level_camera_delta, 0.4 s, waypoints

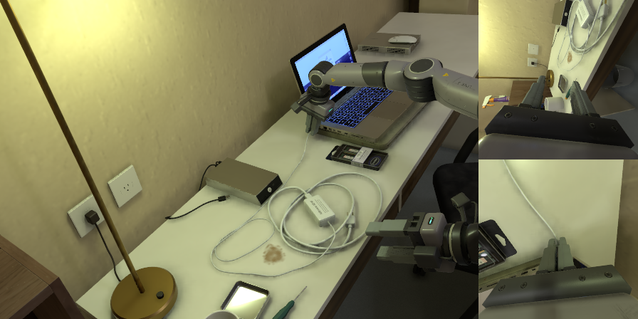R 100 738 1180, -19 96 20, -71 -27 65, 8. L 153 625 577, -79 34 50, 30 94 -17, 50. Camera 780, -10 56 82, 98 18 0

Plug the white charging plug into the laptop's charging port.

R504501501500500500492 L500500500500500500500
